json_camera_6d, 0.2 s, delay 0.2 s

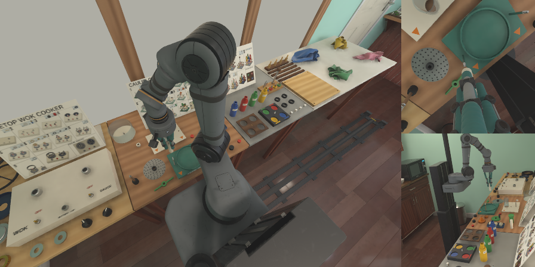R -141 53 708, 1 56 83, 85 -43 29, 18. Base. Head -31 55. Camera 837, 0 -57 -82
{"arm": {"position": [-0.141, 0.053, 0.708], "rotation": [-0.520, -0.704, 0.484, 0.854, -0.434, 0.285], "gripper": 0.018}, "base": [0.000, 0.000, 0.000], "head": [-0.544, 0.966]}

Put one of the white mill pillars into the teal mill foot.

{"arm": {"position": [-0.143, 0.069, 0.722], "rotation": [-0.519, -0.701, 0.489, 0.855, -0.429, 0.292], "gripper": 0.008}, "base": [0.000, 0.000, 0.000], "head": [-0.542, 0.966]}
